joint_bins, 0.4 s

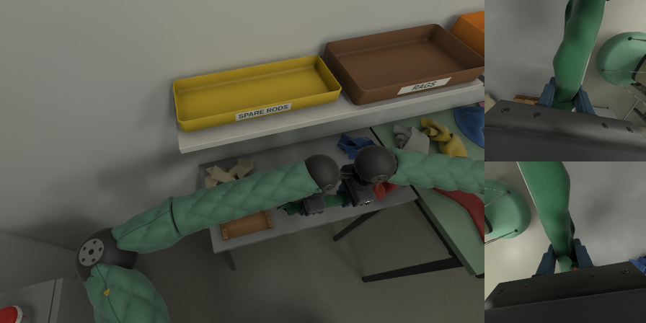R joints 80 46 -73 124 89 -102 -12, 625 -143 71, 0 0 -100, 100 -3 0, 34. L joints 89 31 -84 117 91 -95 -5, 629 -6 72, 0 0 -100, -100 3 0, 34. Torso joints 455. Base. Camera 417 211 748, 52 -9 -85, -21 -98 -3

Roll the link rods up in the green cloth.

128 128 128 128 129 128 128 74 128 128 128 128 128 128 128 75 128 128 128 128
